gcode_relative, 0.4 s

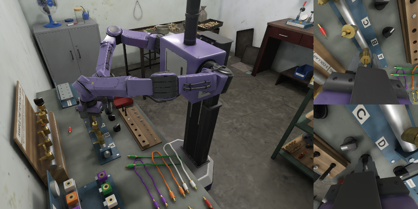R 482 -144 862, 0 0 -100, 87 -48 0, 16. L 584 29 937, 0 0 -100, -80 59 0, 36. Base. Camera 634 740 1548, -37 -70 -61, -88 48 -1

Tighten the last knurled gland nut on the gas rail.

T1 G91 G1 X0.0 Y0.0 Z0.0 A0.0 B0.0 C0.0 S0.3
T2 G91 G1 X-0.4 Y0.1 Z-0.6 A-0.1 B0.2 C44.3 S35.8
